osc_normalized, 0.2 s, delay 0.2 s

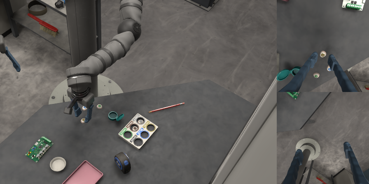R 510 -307 995, 0 0 -100, 19 -98 0, 124. L 637 5 845, 0 1 -100, -63 -78 0, 33. Camera 1432 62 2048, -60 12 -79, 10 99 7

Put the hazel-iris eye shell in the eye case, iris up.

[0.000, 0.000, 0.000, 0.000, 0.000, 0.000, -1.00, 0.004, -0.004, -0.050, 0.000, 0.000, 0.000, 0.47]
